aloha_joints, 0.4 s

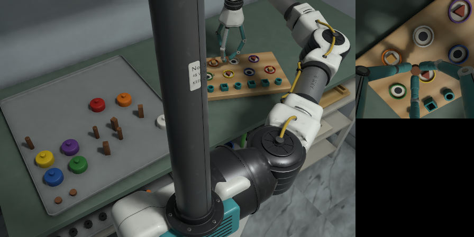R joints 102 65 -82 64 -93 99 -6, 618 -512 75, -1 1 -100, -100 -8 0, 15, tips 0 -12 199, 13 7 200, -12 7 200. Torso joints 219. Base. Camera -164 134 836, 59 -33 -74, -49 -87 0
[1.775, 1.131, -1.430, 1.117, -1.630, 1.732, -0.096, 0.08, 0.000, -0.012, 0.199, 0.013, 0.007, 0.200, -0.012, 0.007, 0.200, 0.219, 0.000, 0.000, 0.000]

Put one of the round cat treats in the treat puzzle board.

[1.747, 1.088, -1.433, 0.907, -1.663, 1.678, -0.264, 0.00, 0.000, -0.009, 0.198, 0.008, 0.005, 0.198, -0.008, 0.005, 0.198, 0.219, 0.000, 0.000, 0.000]
